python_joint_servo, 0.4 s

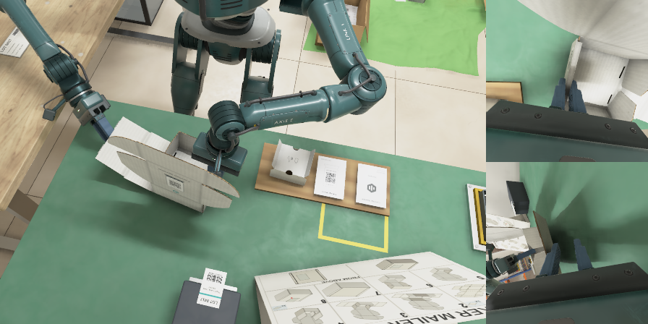R joints 87 67 -115 118 -104 12 -105, 458 -161 53, 47 66 -59, -14 -60 -79, 27. L joints 74 35 -76 98 74 -86 54, 495 116 65, 12 -12 -99, -12 -99 10, 8. Torso joints 361. Base. Camera 849 246 829, -47 -9 -88, -23 97 3
right.servo_j([1.515, 1.178, -2.005, 2.063, -1.811, 0.214, -1.832])
right.gripper.move(0.027)
left.servo_j([1.283, 0.611, -1.335, 1.707, 1.296, -1.502, 0.939])
left.gripper.move(0.008)
torso.move(0.361)
base.move(0.000, 0.000, 0.000)

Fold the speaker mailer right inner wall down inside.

right.servo_j([1.532, 1.141, -2.001, 2.015, -1.155, 0.188, -2.489])
right.gripper.move(0.039)
left.servo_j([1.309, 0.565, -1.367, 1.694, 1.264, -1.557, 0.975])
left.gripper.move(0.007)
torso.move(0.360)
